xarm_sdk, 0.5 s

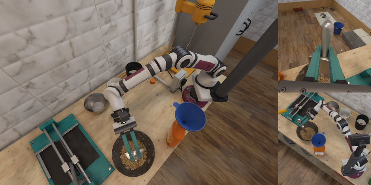R 403 410 241, -35 80 -49, 92 38 -4, 17. Camera 398 493 749, -1 -58 -81, -100 0 2
arm.set_servo_cartesian([403.3, 409.6, 241.0, -174.8, -60.8, 107.7])
arm.set_gripper_position(179)

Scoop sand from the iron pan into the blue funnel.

arm.set_servo_cartesian([410.6, 396.3, 176.9, -177.7, -70.5, 109.8])
arm.set_gripper_position(4)
